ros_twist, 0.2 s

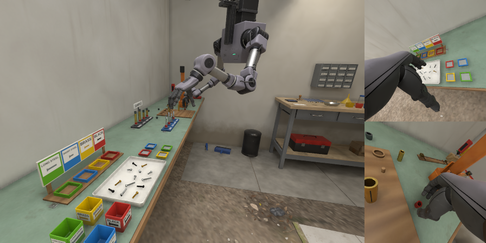R 220 -572 32, 0 0 -100, 17 -99 0, 36, tips 15 21 125, 23 73 126, 5 72 126, -11 40 66, -27 38 59. L 593 425 283, 0 0 -100, -100 0 0, 96, tips 15 12 123, 26 -105 124, 5 -106 125, -16 -106 122, -40 -102 103. Base. Camera 854 1198 464, -31 -90 -31, -95 32 2

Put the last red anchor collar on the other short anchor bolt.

right_twist: {linear: {x: 0.005, y: 0.005, z: 0.000}, angular: {x: 0.00, y: 0.00, z: 0.00}}
right_gripper: {position: 0.036}
right_thumb: {thumb_x: 0.000, thumb_y: 0.000, thumb_z: 0.000}
right_index: {index_x: 0.000, index_y: 0.000, index_z: 0.000}
right_middle: {middle_x: 0.000, middle_y: 0.000, middle_z: 0.000}
right_ring: {ring_x: 0.000, ring_y: 0.000, ring_z: 0.000}
right_little: {little_x: 0.000, little_y: 0.000, little_z: 0.000}
left_twist: {linear: {x: 0.000, y: 0.000, z: 0.000}, angular: {x: 0.00, y: 0.00, z: 0.00}}
left_gripper: {position: 0.096}
left_thumb: {thumb_x: 0.000, thumb_y: 0.000, thumb_z: 0.000}
left_index: {index_x: 0.000, index_y: 0.000, index_z: 0.000}
left_middle: {middle_x: 0.000, middle_y: 0.000, middle_z: 0.000}
left_ring: {ring_x: 0.000, ring_y: 0.000, ring_z: 0.000}
left_little: {little_x: 0.000, little_y: 0.000, little_z: 0.000}
cmd_vel: {linear: {x: 0.000, y: 0.000}, angular: {z: 0.00}}
